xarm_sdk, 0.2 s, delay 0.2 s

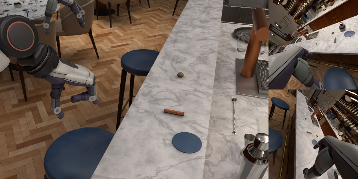R 379 -380 209, 2 -4 -100, 99 14 1, 45, tips 15 4 122, 15 91 122, 6 37 87, -9 32 79, -18 32 71. L 447 -61 285, 0 0 -100, -100 0 0, 93, tips 15 10 122, 21 -103 119, 4 -105 123, -13 -106 119, -28 -101 98. Camera 262 -875 572, 39 74 -54, 89 -46 0
right.set_servo_cartesian([378.9, -380.0, 209.5, 179.4, 2.6, 97.8])
right.set_gripper_position(410)
right.move_thumb(15.1, 3.9, 122.1)
right.move_index(15.1, 91.0, 121.9)
right.move_middle(6.1, 36.6, 86.7)
right.move_ring(-9.1, 31.7, 78.9)
right.move_little(-18.5, 32.2, 71.0)
left.set_servo_cartesian([447.5, -60.8, 284.9, -180.0, 0.0, -89.9])
left.set_gripper_position(850)
left.move_thumb(15.0, 9.7, 122.0)
left.move_index(21.3, -103.4, 119.1)
left.move_middle(4.0, -104.9, 122.9)
left.move_ring(-12.6, -105.6, 119.4)
left.move_little(-28.4, -101.5, 98.4)

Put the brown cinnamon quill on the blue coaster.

right.set_servo_cartesian([469.3, -356.0, 181.9, 178.4, 6.0, 108.1])
right.set_gripper_position(232)
right.move_thumb(15.1, 16.3, 122.1)
right.move_index(15.2, 74.0, 122.9)
right.move_middle(6.6, 36.3, 86.5)
right.move_ring(-9.2, 31.6, 78.1)
right.move_little(-18.0, 32.3, 71.2)
left.set_servo_cartesian([447.6, -61.2, 285.0, -180.0, 0.0, -89.9])
